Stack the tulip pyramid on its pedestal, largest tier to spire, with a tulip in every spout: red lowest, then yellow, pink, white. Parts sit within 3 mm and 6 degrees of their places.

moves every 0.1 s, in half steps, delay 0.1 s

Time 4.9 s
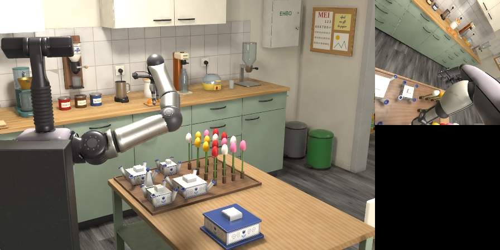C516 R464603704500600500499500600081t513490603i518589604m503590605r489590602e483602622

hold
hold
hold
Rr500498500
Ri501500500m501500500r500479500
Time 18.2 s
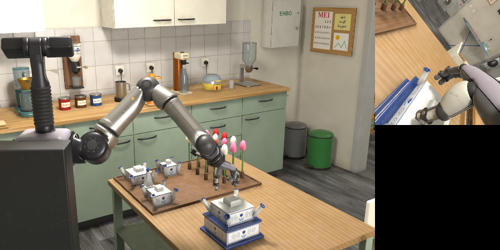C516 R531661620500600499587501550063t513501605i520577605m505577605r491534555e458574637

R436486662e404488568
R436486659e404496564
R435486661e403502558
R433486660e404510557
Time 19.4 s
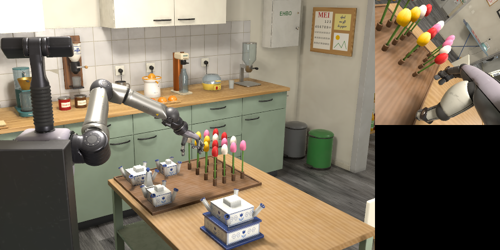C516 R502657689500600499593501537062t513502605i520577605m505577605r491534555e414585663

R449500574500538500500
R445502572501544498500
R441504572501550498500
R437506572503556499500
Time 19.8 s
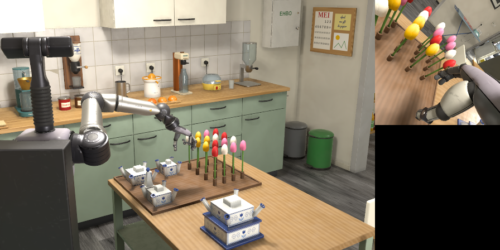C516 R494657702499600499599501517062t513502605i520577605m505577605r491534555e404598668

R432508571503562499500e487576513
R428510567501568498500e502568513
R425514560500572500500e518560513
R423516552500574500500
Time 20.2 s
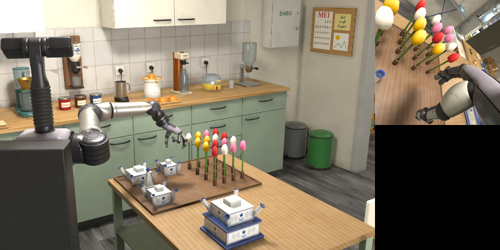C516 R482658715499600500598501479062t513502605i520577605m505577605r491534555e401613671

R422520542501576498500
R418524533499574497500
R414530523501574498500
R408536513500574500500
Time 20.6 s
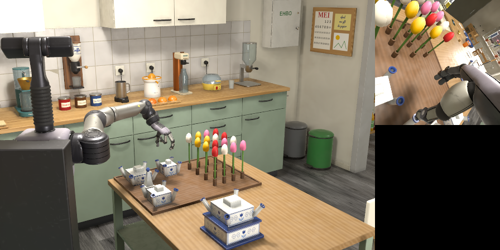C516 R469662722500600500581500441062t513502605i520577605m505577605r491534555e408619673

R403540503500570500500
R399548486500554500500
R397554474500534500500
R407554466501518503500
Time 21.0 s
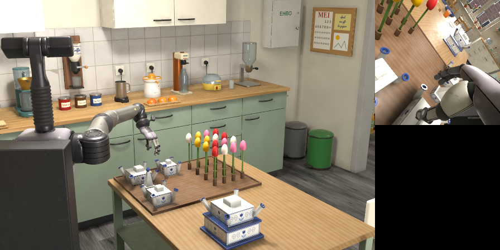C516 R456669723501600500557500418062t513502605i520577605m505577605r491534555e411621673

R424550464e421522484
R449536472
R473522482
R487510490500500500500
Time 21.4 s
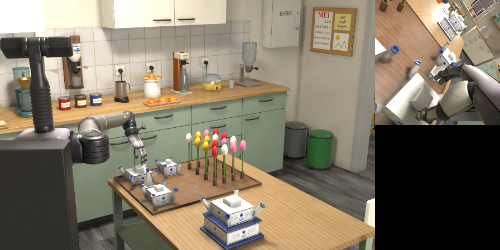C516 R443677718500600500551500414062t513502605i520577605m505577605r491534555e398624671

hold
hold
hold
hold
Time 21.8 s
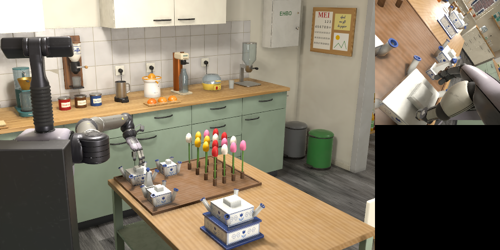C516 R441678717500600500551500414062t513502605i520577605m505577605r491534555e396625670

hold
hold
R500498496
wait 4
R498512499t500504500i500495500m500495500
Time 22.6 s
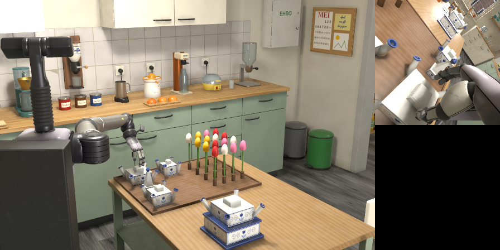C516 R442678717500600500551500414062t513502605i520577605m505577605r491534555e396625670

R498528499
R499538497t500504500i500495500m500495500
R499538497t500504500i500495500m500495500
R499532497t500504500i500495500m500495500
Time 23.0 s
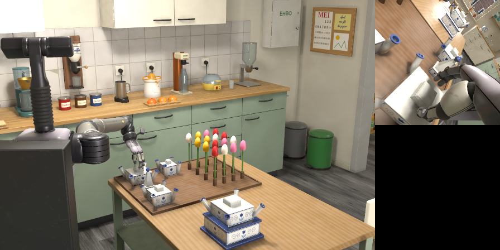C516 R442684717500600500551500414052t513506605i520571605m505571605r491534555e397627670

R498524499i500495500m500495500
Rt500504500i500495500m500495500
Rt500504500i500495500m500495500
Rt500504500i500495500m500495500
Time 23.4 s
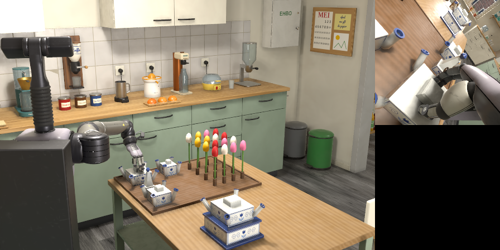C516 R442687717500600500550500414042t513511605i520565605m505565605r491534555e398628670

R499500497t500504500i500495500m500495500
Rt500504500i500495500m500499500
Rt500505500i500500499
Rt500504499i500498499m500497499
Rt501514498i499493499m500492498r500500498
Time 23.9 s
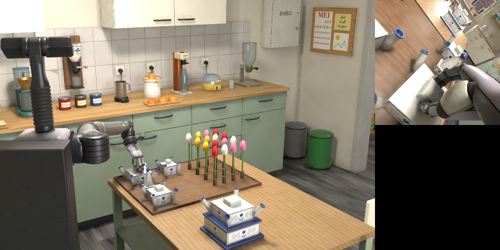C516 R442687717500600500551500414035t513514605i520562605m505562605r491534555e398629670

R498498499t502522494i499487498m500487496
Rt502525493i499486497m500486495r500500497
R498486499t502526493i499485497m500486496
R498466499t502525493m499486495r500500498
R503442499r500500498
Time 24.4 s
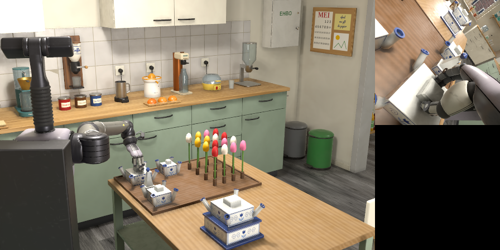C516 R442687717500600500551500414032t513515605i520560605m506561605r491534552e398628670

R512422500501502498500r500500498
R538410499501506498500
R573408499500508500500t502526492r500501498e550466513
R610416491500510500500e577472520
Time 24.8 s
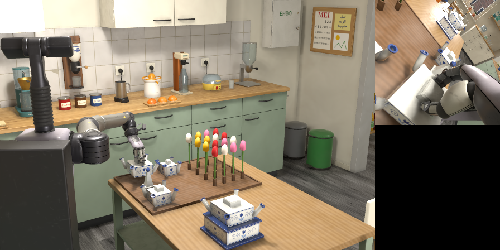C516 R447673718500600500549500413032t513515605i520560606m505560605r491534550e400622671

R637428481500512500500
R649440465500512500500m500487496r500501498
R652450448500510500500
R648458430501508498500
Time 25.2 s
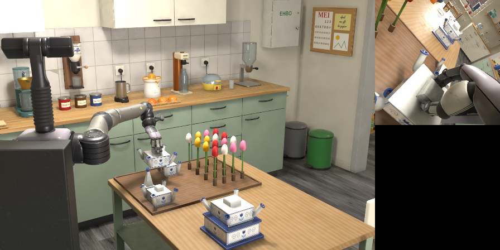C516 R470663714500600500543500410032t513515604i520560606m505560605r491535548e415618673

R641464411e553486501
R631468396e538490499
R620470383e527490497
R610472373500498500500e527488497
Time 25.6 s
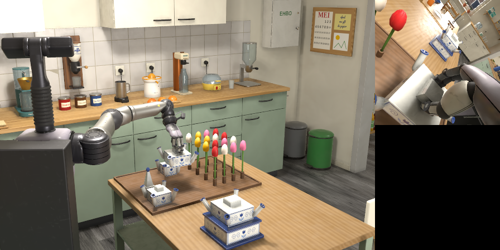C516 R493658699500600500541500409032t513515604i520560606m505560606r491536547e422616673

R599474364498494499500
R588474355498492499500
R579476347499490497500
R570476344499490497500e522476494
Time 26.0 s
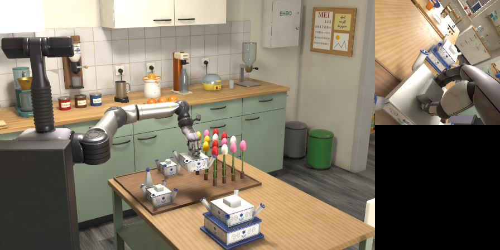C516 R509655676500600500544500410032t513515604i520560606m505560606r491536547e426612673

R564478341498490499500e530476492
R558478339498490499500e541474489
R555480337500490500500e549468485
R551480335
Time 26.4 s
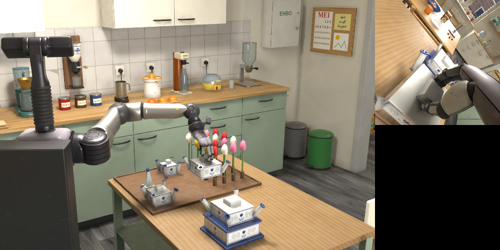C516 R520652650500600500549500413032t513515604i520560606m505560606r491536547e431608671

R548482333
R547484335
R548486338e586466458
R550490346
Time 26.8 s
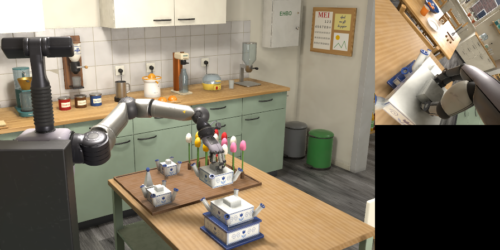C516 R528650624499600501551501414032t513515604i520560606m505560606r491536547e444601666

R551496358
R547502386
R538506420
R526508453
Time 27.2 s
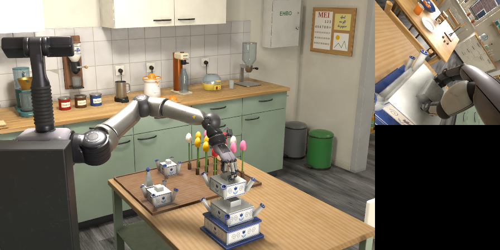C516 R537650604499600500550501414032t513515604i520560606m505560606r491536547e457598657

R513506478499500497500
hold
R501500498
R498498499
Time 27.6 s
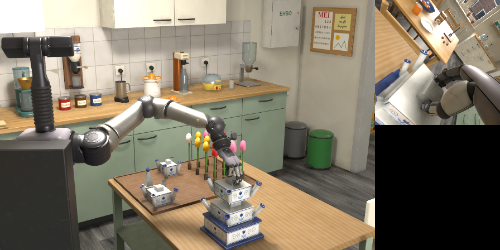C516 R539651601500600500550500414032t513515604i520560606m505560606r491536547e459598655

hold
hold
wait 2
R496496502
hold
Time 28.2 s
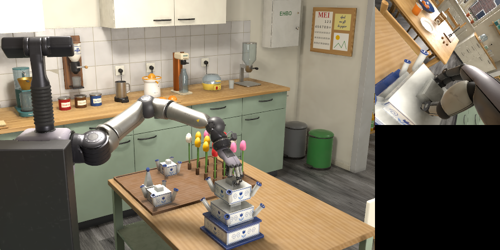C516 R539652601500600500550500414032t513515604i520560606m505560606r491536547e459598655

hold
Rt503526493i498486496r500501500
R496494500
hold
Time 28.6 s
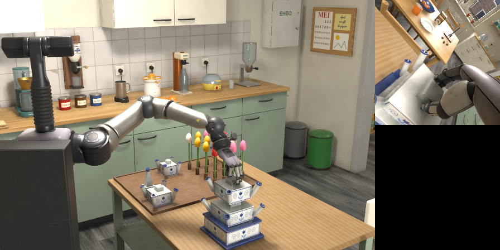C516 R539652601500600500550500414032t513515604i520560606m505560606r491536547e459598656

hold
R497500498498498499500
R498504499
R498512499
R498516499
